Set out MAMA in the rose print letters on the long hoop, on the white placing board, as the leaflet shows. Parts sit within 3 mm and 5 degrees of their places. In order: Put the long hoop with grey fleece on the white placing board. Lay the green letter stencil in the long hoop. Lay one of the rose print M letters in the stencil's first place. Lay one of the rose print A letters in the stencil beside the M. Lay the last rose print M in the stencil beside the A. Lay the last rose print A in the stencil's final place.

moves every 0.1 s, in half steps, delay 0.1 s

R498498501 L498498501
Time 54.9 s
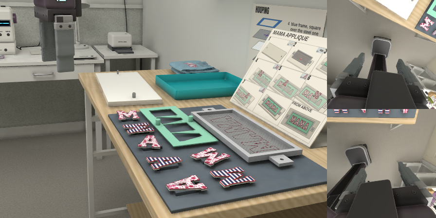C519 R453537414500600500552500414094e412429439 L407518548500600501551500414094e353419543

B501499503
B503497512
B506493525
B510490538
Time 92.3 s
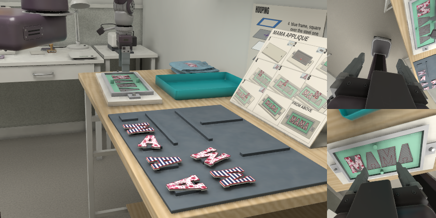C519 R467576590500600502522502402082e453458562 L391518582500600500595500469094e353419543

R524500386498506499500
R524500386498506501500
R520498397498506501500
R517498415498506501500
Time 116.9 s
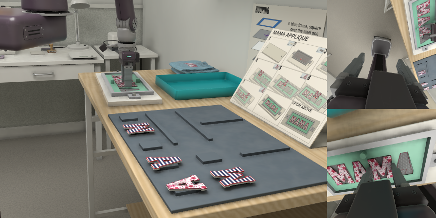C519 R469591587500600500527500404055e457470563 L391518582500600500595500469094e353419543

R499498498500500500507
hold
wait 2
R498494499
R498486499
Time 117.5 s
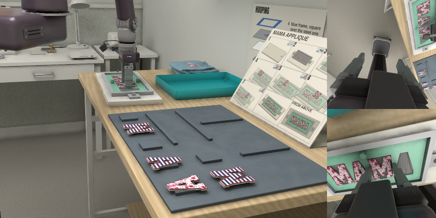C519 R470591587500600500527500404062e457470563 L391518582500600500595500469094e353419543

R498470499500500500520
R498454499
R504444482500502500500
R510442454500506500500
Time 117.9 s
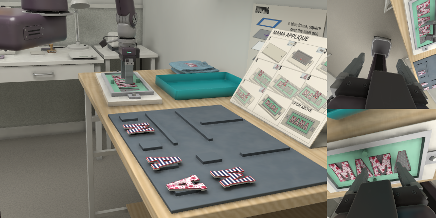C519 R469586587500600500527500404082e456465562 L391518582500600500595500469094e353419543

R519454423500510500500
R524474403500516500500
R528490393500522500500
R526498389498526501500
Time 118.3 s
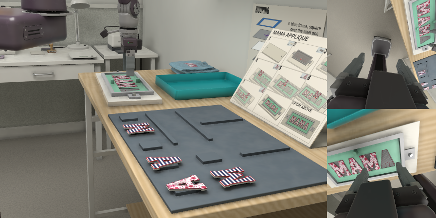C519 R473577574500600501520501402082e460454553 L391518582500600500595500469094e353419543

R526498389498528501500
R525498390498528501500
R524498388498528499500e560492447 Le500502500
R524500388498528501500e566494443 Le500502500
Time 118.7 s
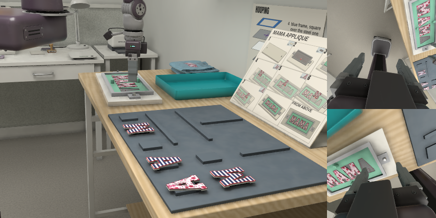C519 R479576552500600501501501400082e469451542 L391518582500600500595500469094e353419543

R524502388500528500500
R525502390500530500500
R525500390500530500500
R525498390498528499500
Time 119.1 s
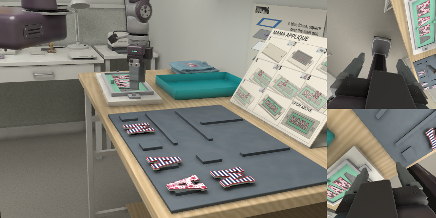C519 R484577529500600501481501402082e482450527 L391518582500600500595500469094e353419543

R525498392498528499500
R527498391498528499500
R527500391498528501500
R527500391498528501500
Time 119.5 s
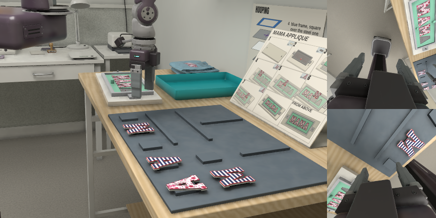C519 R490577506500600501461501408082e489450506 L391518582500600500595500469094e353419543

R527500391498530499500
R527498391498530499500
R528498393498528501500
R528500393500528500500
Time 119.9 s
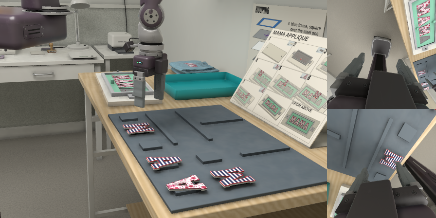C519 R495577483500600500443500418082e489450484 L391518582500600500595500469094e353419543

R529500393499528498500
R528500389499528498500
R528500389498528501500
R526500389498530501500
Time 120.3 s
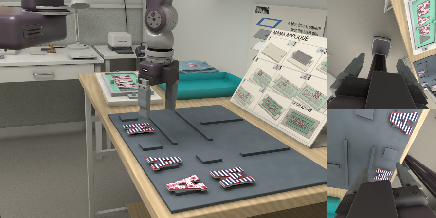C519 R501577461500600501428501430082e486452468 L391518582500600500595500469094e353419543

R526500389498530499500
R528498389498528499500
R528498389498528501500
R528500389498528501500
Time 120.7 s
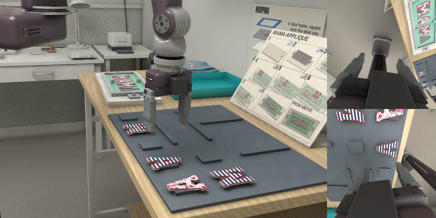C519 R506577438500600501416501447082e482456455 L391518582500600500595500469094e353419543

R528502389498524501500
R527506391498520499500
R522516405498514499500
R518528427498508499500
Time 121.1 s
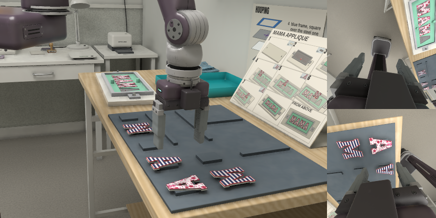C519 R512577416500600501408500462082e480466445 L391518582500600500595500469094e353419543

R510532454
R505530480
R501520496
hold
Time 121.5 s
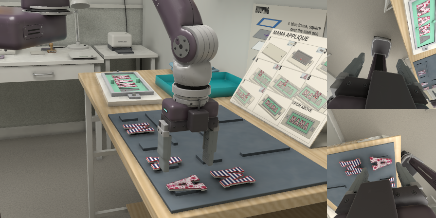C519 R515583405500600501406500465082e480477440 L391518582500600500595500469094e353419543

R499500502498502501500
hold
R499498502500500500500
R498502501500500500497
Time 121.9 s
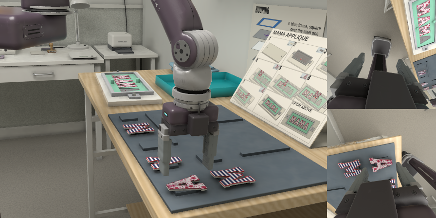C519 R515584405500600500406500466082e480478440 L391518582500600500595500469094e353419543

R498508501
R497518503499500498500
R497526503498500499496
R499528502
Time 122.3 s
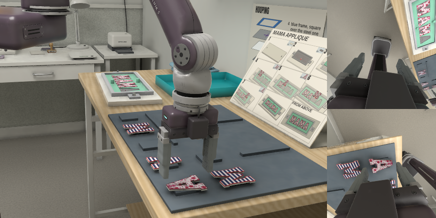C519 R515587405500600500406500466082e480480440 L391518582500600500595501469094e353419543

R501522502
R499516502
R498512501499500498500
R498508501
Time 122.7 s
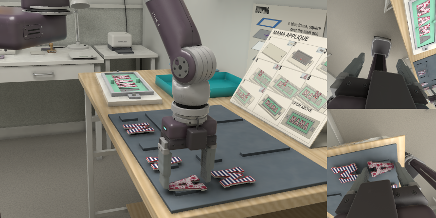C519 R515592405500600499406500466078e481484440 L391518582500600500595501469094e353419543

hold
hold
R499498502500500500497
R499498502500500500496
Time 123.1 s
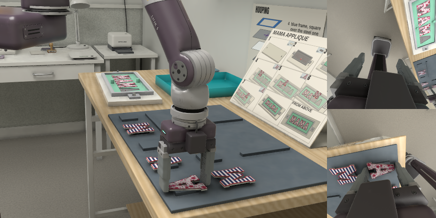C519 R514593405500600499406500466078e481485439 L391518582500600500595501469094e353419543

hold
R498496501500500500497
hold
hold
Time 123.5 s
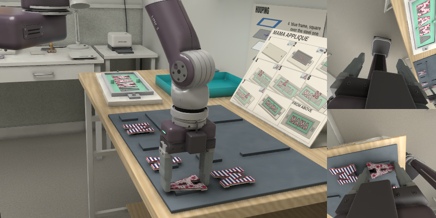C519 R514593405500600500406500466072e481485439 L391518582500600500595501469094e353419543

R499498502
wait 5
R499498504
hold
hold
hold
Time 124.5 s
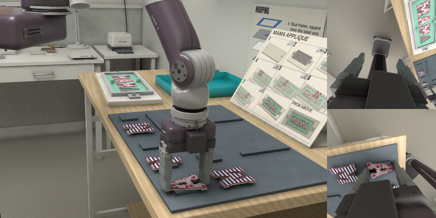C519 R515593405500600500406500466072e481485440 L391518582500600500595501469094e353419543

R499488502
R499474502
R497454505500498500500
R493440514500496500500
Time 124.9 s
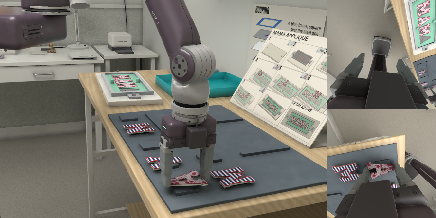C519 R515590405500600499406500466072e481483440 L391518582500600500595501469094e353419543

R488440547500486500500
R478452582500474500500
R472470605500456500500
R468486614501444502500
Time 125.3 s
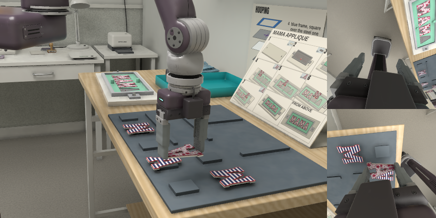C519 R512579417501600499411500454072e480468444 L391518582500600501595501469094e353419543

R469494616502438501500
R469498616502436501500
R469498616502434501500
R467498616502434501500
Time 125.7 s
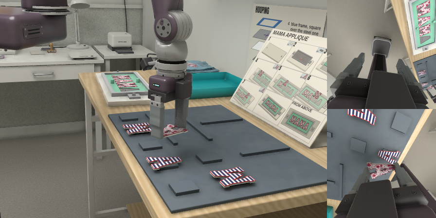C519 R506579440501600499440500420072e483458455 L391518582499600501595501469094e353419543

R467498616502434501500
R469498616500434500500
R468498614500434500500
R468500614502436501500
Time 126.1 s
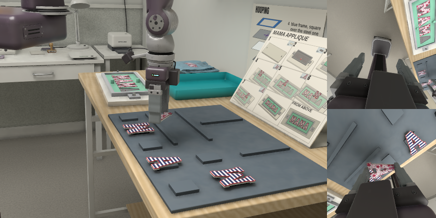C519 R500578464501600499483499402072e486453469 L391518582500600501595501469094e353419543

R466500615502436501500e525494585 Le500502500
R465500617501434502500e525496593 Le500504500
R464500615500434500500
R466502613502434499500
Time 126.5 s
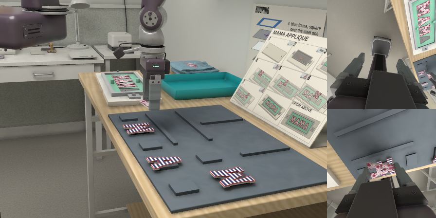C519 R495578488500600499529499404072e490452486 L391518582499600500595501469094e353420543

R468500614502434499500
R470498613502434499500
R468498612502434501500
R468500612502434501500
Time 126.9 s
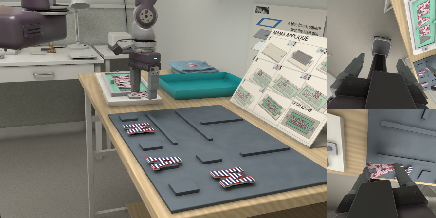C519 R489578512501600499569499427072e489452510 L391518582499600500595501469094e353420543

R468500612502434501500
R470500612502434499500
R470500612502434499500
R470500613502436499500
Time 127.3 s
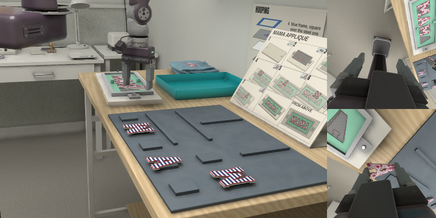C519 R483579535500600500594499466072e480452531 L391518582499600500595501469094e353420543

R470498613502436499500e438508564 Le500502500
R472500611502438499500e441512559
R471508607500446500500e451522558
R471518603502458499500e461530556
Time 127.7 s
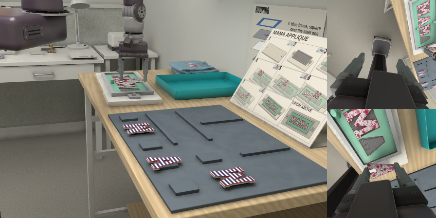C519 R477579559501600500600499510072e468453546 L391518582500600500595501469094e353420543

R477532577502474499500e474540544 Le502496501
R485540545502488501500
R493538520
R498530507
